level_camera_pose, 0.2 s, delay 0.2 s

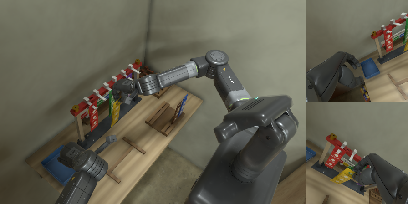R -62 808 721, -15 98 11, -80 -18 57, 0, tips 15 40 124, 23 52 125, 7 53 125, -10 42 56, -22 42 51. L -178 804 421, -1 98 22, 81 14 -57, 31, tips 15 -23 125, 24 -70 125, 6 -70 125, -10 -40 66, -22 -39 59. Base. Camera 1127, 8 74 66, 99 -11 0
R484702430485598511420482557000t500500500i500500500m500500500r500500500l500500500 L456701355499598522581514443031t500500500i500500500m500500500r500500500l500500500 B500500500

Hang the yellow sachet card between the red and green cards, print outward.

R475700431485598511420481557001t501513495i498492497m499495497 L455701355r500499500
